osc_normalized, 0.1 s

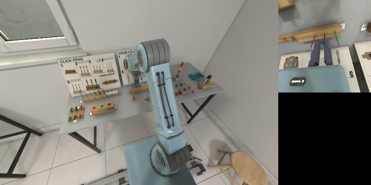R 575 23 103, -8 -1 -100, 0 100 -1, 12. Camera 16 162 610, 65 -19 -73, -28 -96 0

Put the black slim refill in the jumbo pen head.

[-0.003, -0.004, -0.007, 0.000, 0.000, 0.000, 0.67]
